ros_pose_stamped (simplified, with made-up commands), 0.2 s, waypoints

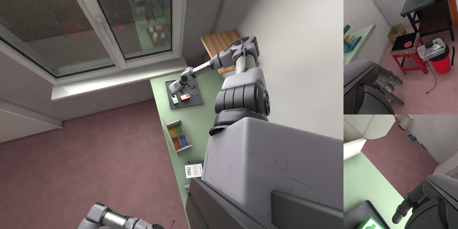R 273 -523 123, 1 -10 -99, 74 67 -6, 41, tips 24 -11 124, 22 60 125, 5 30 76, -11 40 66, -27 37 59. L 383 390 70, 8 4 -100, 92 -39 6, 96, tips 15 12 123, 26 -105 124, 5 -106 125, -16 -106 122, -40 -102 103. Base. Head -74 69. Camera 175 -54 924, 10 -35 -93, -96 -27 0
right_pose: {position: {x: 0.2733, y: -0.5227, z: 0.1228}, orientation: {x: 0.404, y: 0.913, z: -0.044, w: 0.027}}
right_gripper: {position: 0.0407}
right_thumb: {thumb_x: 0.0240, thumb_y: -0.0107, thumb_z: 0.1236}
right_index: {index_x: 0.0216, index_y: 0.0599, index_z: 0.1254}
right_middle: {middle_x: 0.0050, middle_y: 0.0300, middle_z: 0.0762}
right_ring: {ring_x: -0.0113, ring_y: 0.0399, ring_z: 0.0659}
right_little: {little_x: -0.0270, little_y: 0.0374, little_z: 0.0594}
left_pose: {position: {x: 0.3830, y: 0.3900, z: 0.0698}, orientation: {x: 0.831, y: 0.554, z: 0.045, w: 0.009}}
left_gripper: {position: 0.0960}
left_thumb: {thumb_x: 0.0150, thumb_y: 0.0120, thumb_z: 0.1231}
left_index: {index_x: 0.0259, index_y: -0.1054, index_z: 0.1244}
left_middle: {middle_x: 0.0050, middle_y: -0.1062, middle_z: 0.1253}
left_ring: {ring_x: -0.0161, ring_y: -0.1064, ring_z: 0.1217}
left_little: {little_x: -0.0397, little_y: -0.1021, little_z: 0.1032}
base: {forward: 0.0000, left: 0.0000, turn_left: 0.000}
head: {pan: -1.299, tilt: 1.200}

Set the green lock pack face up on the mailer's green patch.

right_pose: {position: {x: 0.2806, y: -0.5463, z: 0.1217}, orientation: {x: 0.463, y: 0.886, z: -0.018, w: -0.004}}
right_gripper: {position: 0.0410}
right_thumb: {thumb_x: 0.0239, thumb_y: -0.0110, thumb_z: 0.1241}
right_index: {index_x: 0.0220, index_y: 0.0598, index_z: 0.1254}
right_middle: {middle_x: 0.0050, middle_y: 0.0320, middle_z: 0.0732}
right_ring: {ring_x: -0.0115, ring_y: 0.0399, ring_z: 0.0658}
right_little: {little_x: -0.0273, little_y: 0.0375, little_z: 0.0589}
left_pose: {position: {x: 0.3828, y: 0.3904, z: 0.0700}, orientation: {x: 0.831, y: 0.554, z: 0.045, w: 0.009}}
base: {forward: 0.0002, left: -0.0001, turn_left: 0.000}
